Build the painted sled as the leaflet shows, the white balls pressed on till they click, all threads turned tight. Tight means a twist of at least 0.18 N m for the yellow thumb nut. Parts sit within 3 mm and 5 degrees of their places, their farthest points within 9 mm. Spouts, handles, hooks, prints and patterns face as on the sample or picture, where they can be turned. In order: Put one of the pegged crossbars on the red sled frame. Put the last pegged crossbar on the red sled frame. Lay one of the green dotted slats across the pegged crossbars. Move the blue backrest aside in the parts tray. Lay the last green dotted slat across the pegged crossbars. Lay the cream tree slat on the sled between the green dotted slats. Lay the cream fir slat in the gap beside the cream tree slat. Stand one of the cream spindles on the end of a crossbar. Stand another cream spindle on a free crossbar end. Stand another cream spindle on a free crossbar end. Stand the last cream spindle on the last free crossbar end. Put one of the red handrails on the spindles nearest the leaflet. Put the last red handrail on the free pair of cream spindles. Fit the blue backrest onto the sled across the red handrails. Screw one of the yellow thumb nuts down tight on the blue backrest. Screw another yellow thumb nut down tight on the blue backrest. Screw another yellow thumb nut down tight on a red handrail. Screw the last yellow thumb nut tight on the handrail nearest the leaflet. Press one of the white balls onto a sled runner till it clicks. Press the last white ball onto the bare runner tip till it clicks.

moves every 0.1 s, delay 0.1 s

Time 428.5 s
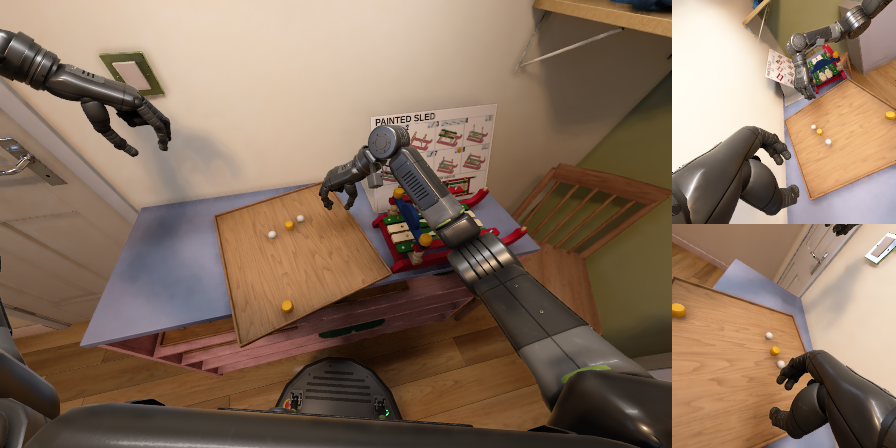C551 R496614359500600499402500520033t515523624i524571626m506570625r490540566l478539559e565593300 L404561348499600499415499448036t515479624i524428626m506428625r490460566l478460559e375561280 E503549

R447512502501517500500e466499502
R447512503501516500500e471489506
R450513503501514500500e475482509
R460514502500511501500e479481508
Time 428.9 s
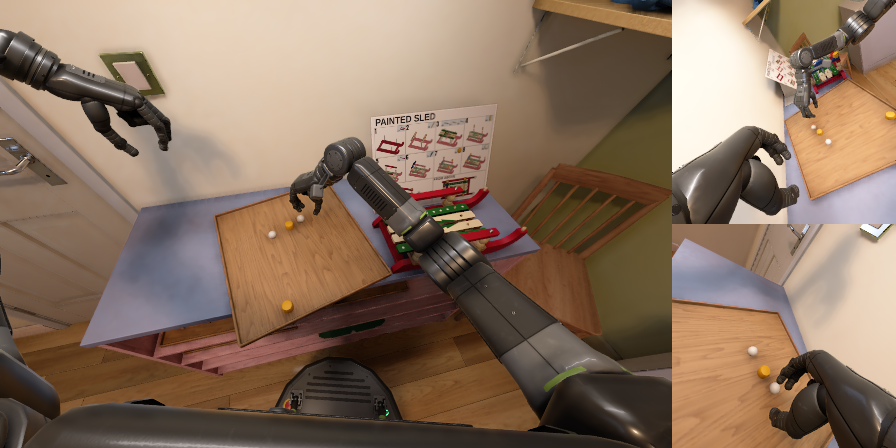C551 R474620360501600500409501542033t515523624i524571626m506570625r490540566l478539559e551592301 L405561348499600499415499448036t515479624i524428626m506428625r490460566l478460559e375561280 E503549

R472514501500507501500e484485506
R487511501501504500500e492491503
R497509500e498496502
R501505499e501497501
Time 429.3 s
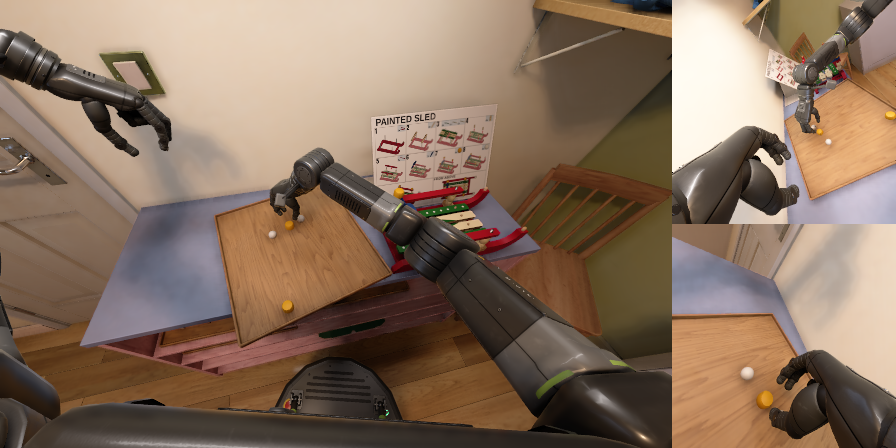C551 R461626361501600500415501552033t515523624i524571626m506570625r490540566l478539559e545586304 L405561348499600499415499448036t515479624i524428626m506428625r490460566l478460559e376561280 E503549

R502503499500500501500e501496502
R501500499
hold
hold
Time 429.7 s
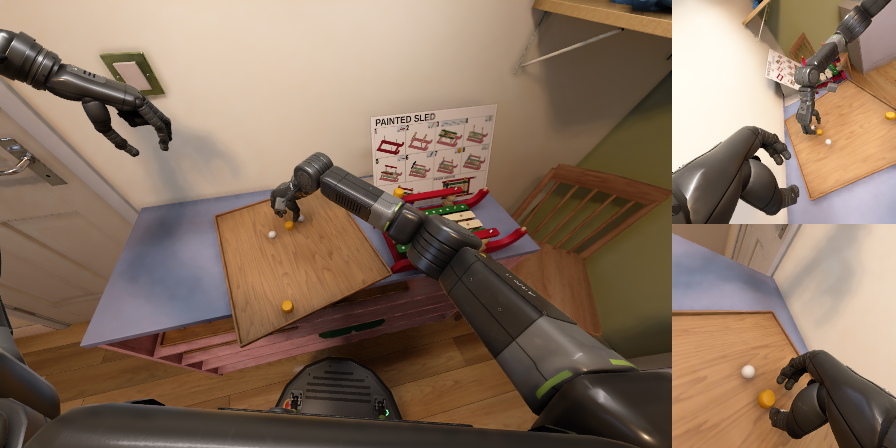C551 R461628361500600500415500553033t515523624i524571626m506570625r490540566l478539559e546585304 L405561348499600499415499448036t515479624i524428626m506428625r490460566l478460559e375561280 E503549

hold
R500503498
R499508498e497499501
R499513498e498496502
R500513499e499495502
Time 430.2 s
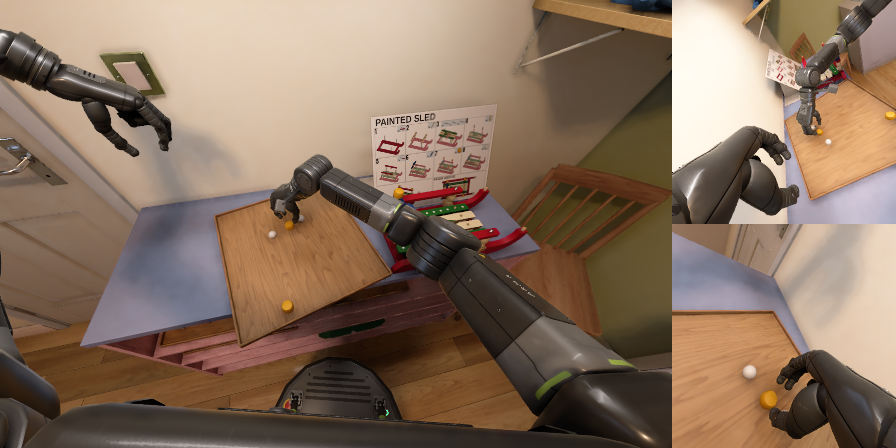C551 R461630361500600500415500553033t515523624i524571626m506570625r490540566l478539559e546585304 L405561348499600499415499448036t515479624i524428626m506428625r490460566l478460559e375561280 E503549

R501513499e499498501
R502513499e499499501
R502511499e498499500
R501507500e497499500
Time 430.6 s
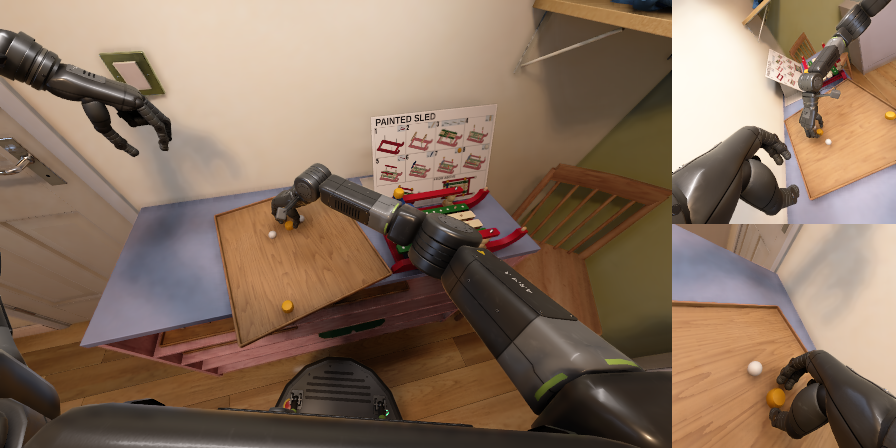C551 R460636361500600500415500553033t515523624i524571626m506570625r490540566l478539559e546583305 L405561348499600499415499448036t515479624i524428626m506428625r490460566l478460559e375561280 E503549

R500503499e497499500
hold
hold
hold
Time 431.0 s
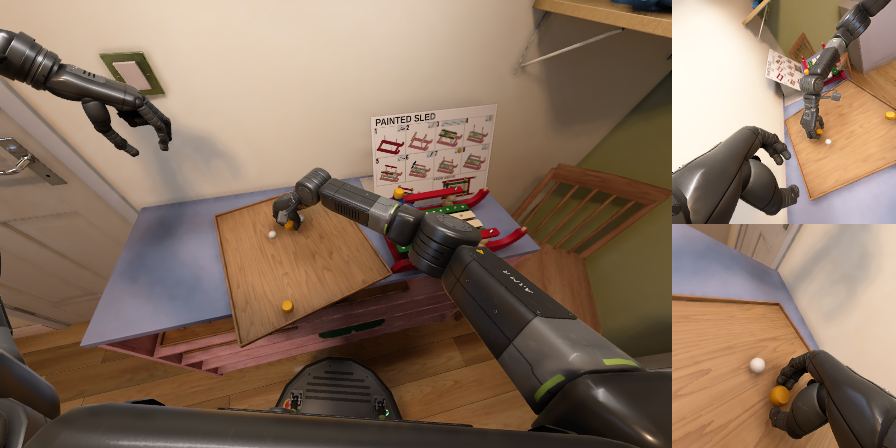C551 R460638361500600500415500553033t515523624i524571626m506570625r490540566l478539559e546583305 L405561348499600499415499448036t515479624i524428626m506428625r490460566l478460559e375561280 E503549

R501500499t500503500i500496500m500498500
Rt500505500i500494500m500496500e499496501
L501499499
Rt500504500i500494499m500496500e500493503
R501498499t500501500i500499499m500496500
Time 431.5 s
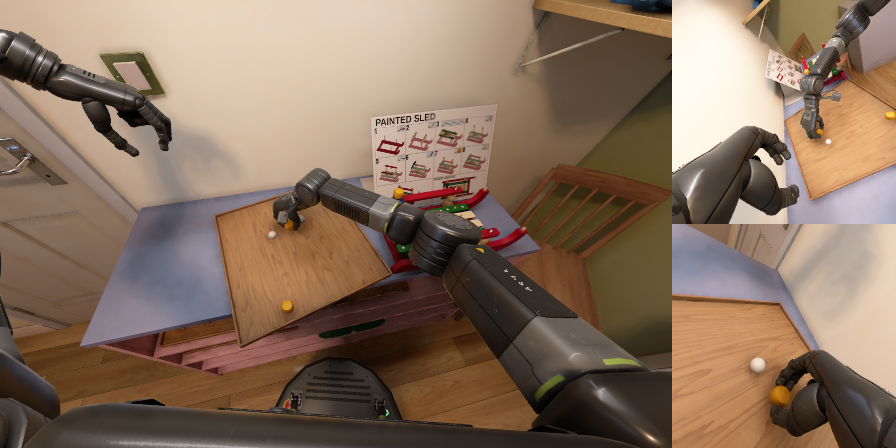C551 R460639361500600500415500553026t515526624i524566626m506567625r490540566l478539559e546582305 L405561348499600499415499448036t515479624i524428626m506428625r490460566l478460559e375561280 E503549

Rt500499500i500499500m500496500
Rm500498500
Rt501506499i499498500
Rt501511498i499496499m500498499r500500497l501501498
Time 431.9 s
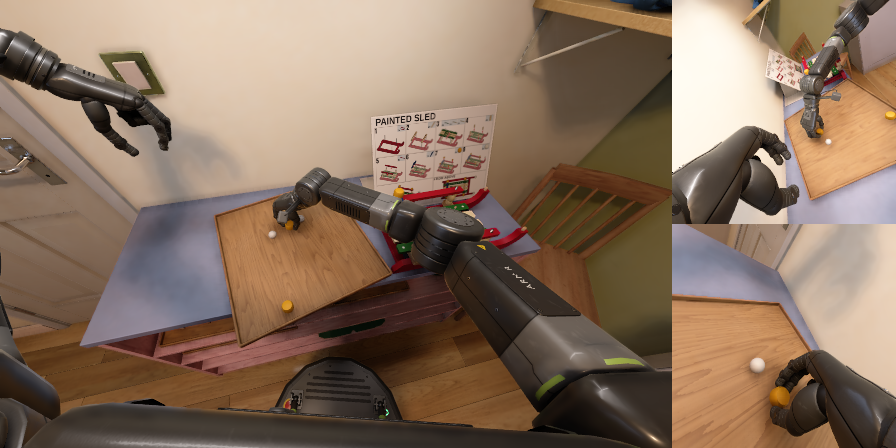C551 R460638361500600500415500553025t515525624i524565626m506564625r490540566l478539559e546581306 L405561348499600499415499448036t515479624i524428626m506428625r490460566l478460559e375561280 E503549

Rt501507499i499498499m500500499
Rt501506499i500497499m500498499r500500497l501500497
R501500499t501507499i499496499m500497499r500500497l500500498e498496501
Rt501507498r500500497l500500498
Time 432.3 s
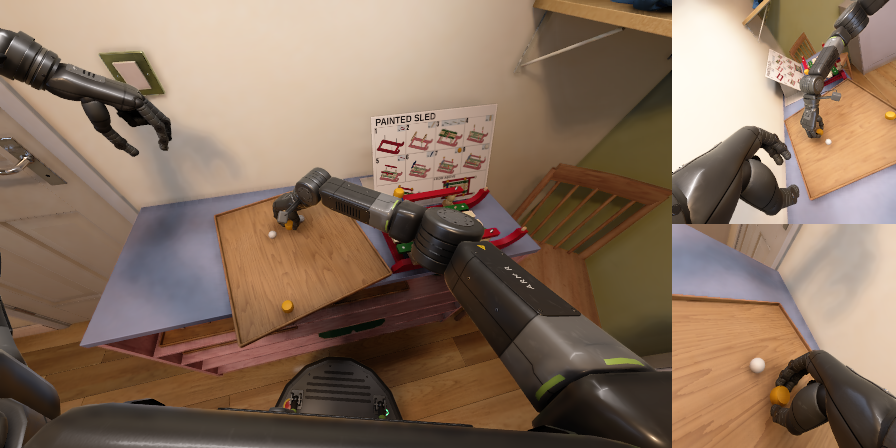C551 R460638361500600500415500553023t515527624i524565625m506565625r490540563l479539557e546581306 L405561348500600499415499448036t515479624i524428626m506428625r490460566l478460559e375561280 E503549

Rt500508498i499495499m500496499r500500497l500500498
Rr500500497l501501498
Rl501501498
Rt501509498r500501497l500501498
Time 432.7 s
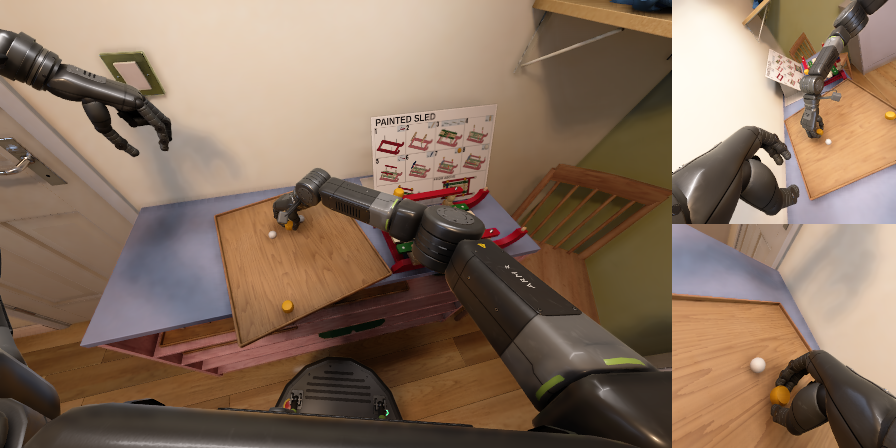C551 R460639361500600500415500553022t515528624i524565625m506565625r490540560l479540555e546580306 L405561348500600499415499448036t515479624i524428626m506428625r490460566l478460559e375561280 E503549

Ri499494498m500496498l500500498 Le496494495
Rl500501498 Le493489491
Rr499501499 Le492487489
Rt501510498m500496499l500501499 Le493485491
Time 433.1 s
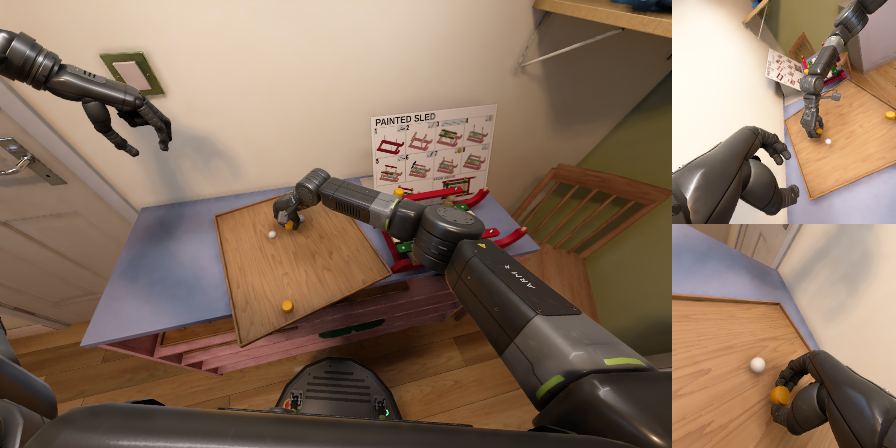C551 R460639361500600500415500553022t515528624i524564625m506565625r490541557l479540552e546580306 L405561348499600499415499448036t515479624i524428626m506428625r490460566l478460559e374559278 E503549

Rr500501499 Le493485489
Rr500501499 Le494484491
Rm500495499r500502499 Le495487491
Le496487493
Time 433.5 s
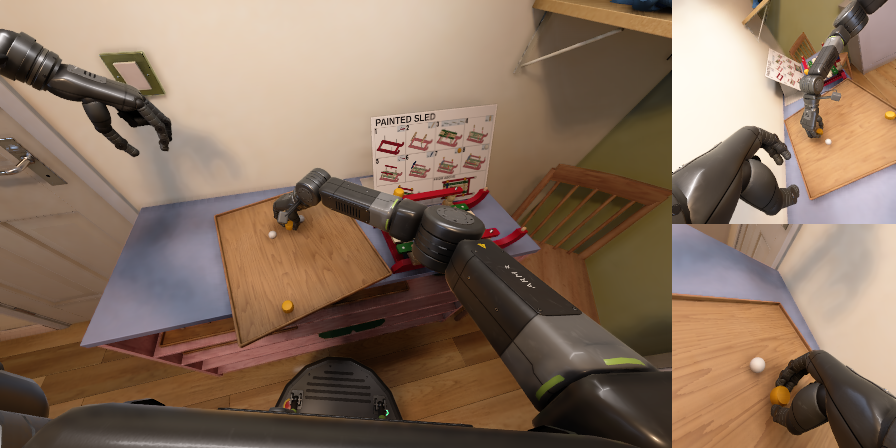C551 R461639361500600500415500553022t514528624i524564625m506565625r490542556l478541551e546580306 L405561348499600499415499448036t515479624i524428626m506428625r490460566l478460559e371552274 E503549

Rt501511497m500495498 Le497490494
hold
hold
hold
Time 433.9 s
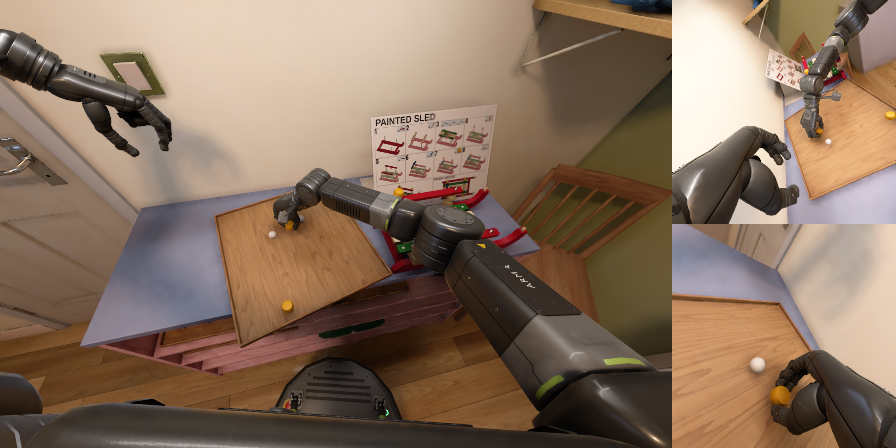C551 R461639361500600500415500553022t514528624i524564625m506564625r490543556l478542551e546580306 L405561348499600499415499447036t515479624i524428626m506428625r490460566l478460559e370549272 E503549

hold
R501488499 Lt500497500i500505499m500503500
R501475499 Lt500491500i500506499m500508500
R502459499500499500500e508473509 Lt500495500i500506500m500506501
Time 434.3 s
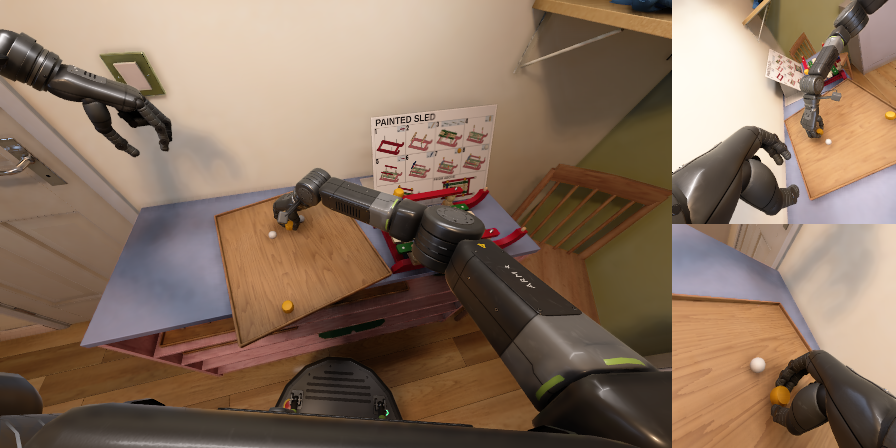C551 R461638361500600500415500553022t514528624i524564625m506564625r490543556l478542551e546580306 L405562348500600499415499448035t515478624i524428626m506428625r490460566l478460559e370549272 E503549

R505451498500498500500e510466511 L503499498t500496500i500504500m500504500
R511441497500496500500 L512501498t500496500i500504500m500504500
R519440495500494500500 L524504499t500497499i500501499m500502499
R532443494500492500500 L538508500500499500500t501485495i499506498m499508497r500499498l501500499e502500504
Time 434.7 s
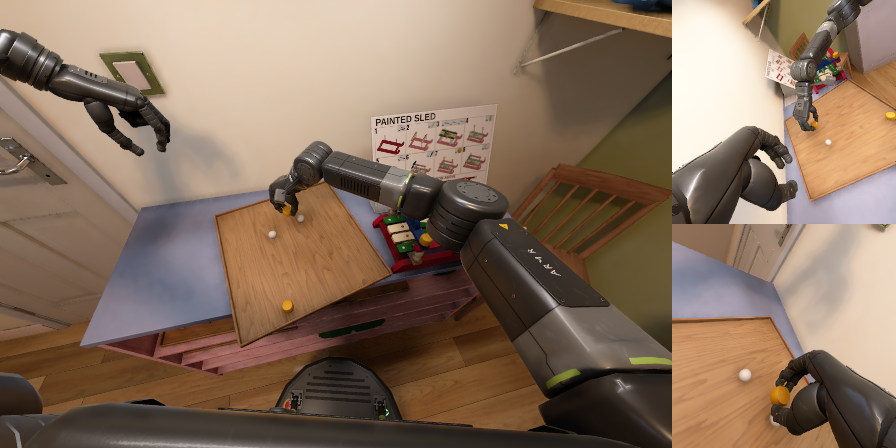C551 R462618361500600500414500550022t514528624i524564625m506564625r490543556l478542551e552568310 L407562348500600500415499448022t515472624i524435625m506435625r490460566l478460559e370549272 E503549

R543452492499491500500 L549510500500498500500t501500500i500499500m499500500r500499500l501500501
R554465490499490500500 L559512499500498500500t501491498i499504500m500504499r500500499l501500499
R561479488499489500500 L564514499500498500500t502485495i499508498m500507497r500500497l500500497
R564490488499488500500 L565515499501498500500t499504501i500498501m501498501r500500501l500500501
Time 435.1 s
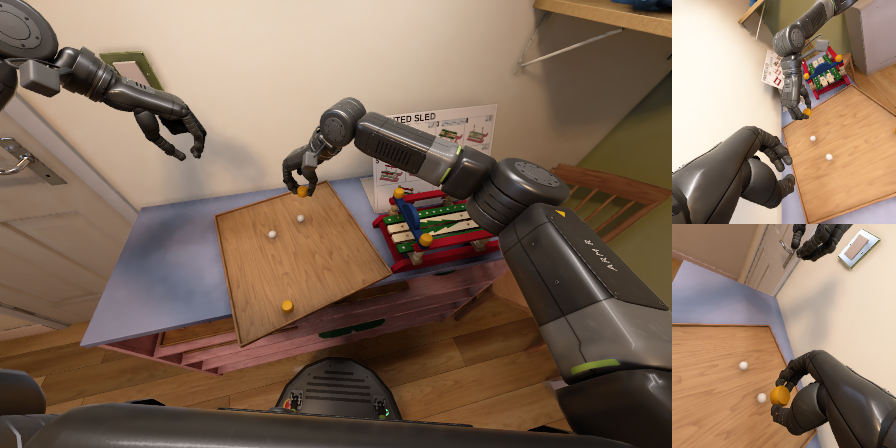C551 R479598358500600500408500539022t514528624i524564625m506564625r490543556l478541551e568560310 L425566348499600499416499446012t516465623i523437625m506439624r490460565l479461559e372549276 E503549

R566496488500488500500 L565515500501497500500t500498500i500501500m500501500r499500500l500501500
R566500488500488500500 L565515499t498513504i501495502m500494503r500500502l500500502e521502528
R566501488499488500500 L566515499500497499500r500500501l500500501e524500529
R566501487499488500500 L565515499500497499500e528500530
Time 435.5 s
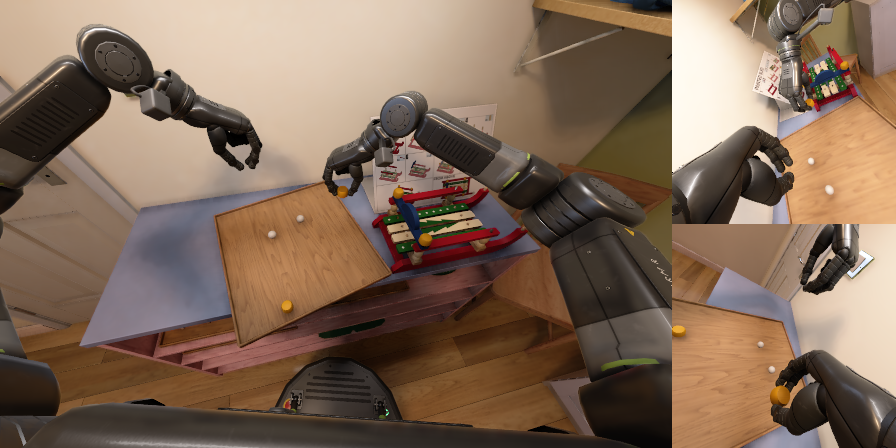C551 R505595354500600501403500523022t514528624i524564625m506564625r490543556l478542551e589563303 L452573349499600499418499443006t516461622i523440625m506441624r490460565l479461559e379551286 E503549

R567500488499487500500 L566515499500497500500
R567502487499487500500 L566515499501497500500
R567502488499488500500 L566515500
R566501488500488499500e528498475 L565515500501498499500
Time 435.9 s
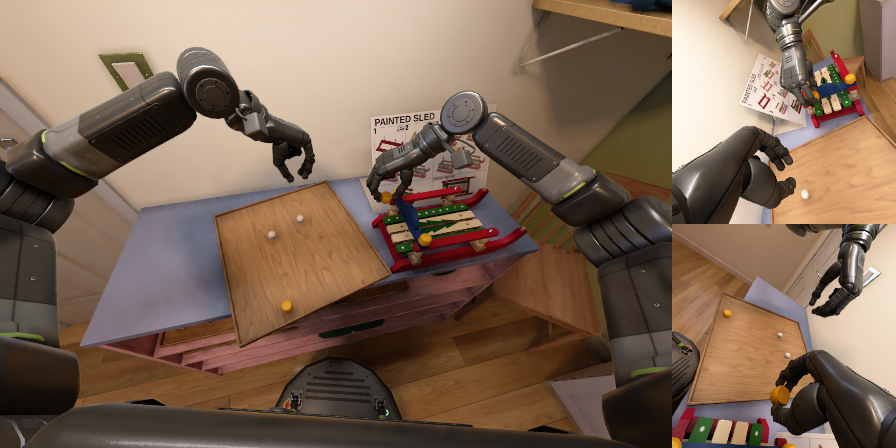C551 R532596349500600500400500506022t514528624i524564625m506564625r490543556l478542551e604565293 L479580349499600499420499440016t515468624i523438625m506438625r490460566l479461560e393551300 E503549

R565500488500488499500e524495477 L564515499500497500500
R565500488500489500500e521496478 L563515499500497500500
R565500488499489500500e518495480 L563515500501497499500
R565501488499490499500e516493481 L564516499501497499500
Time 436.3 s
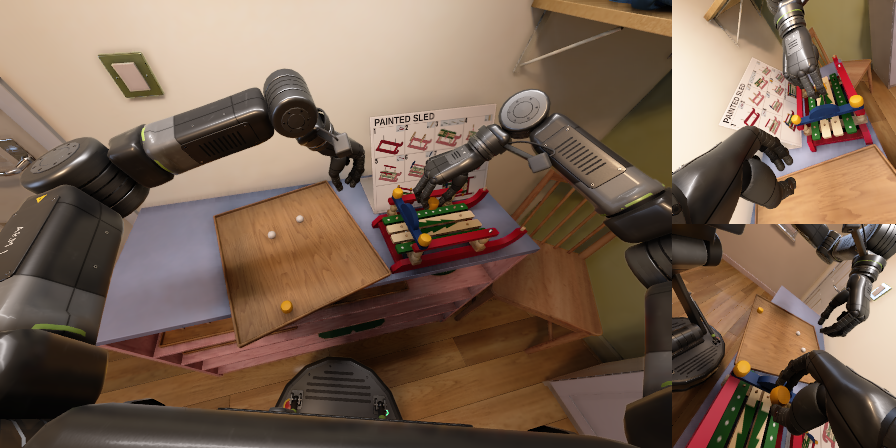C551 R559597344500600501401500489022t514528624i524564625m506564625r490543556l478541551e615564283 L506587349499600499422499437016t515468624i523438625m506438625r490460566l479461560e413553312 E503549

R563502488500490499500e513493484 L564515499501497500500
R559505488500491499500 L564515500
R553509490500493499500 L563516500501498499500e563503502
R538514492499495499500 L561520500500498499500e562502497
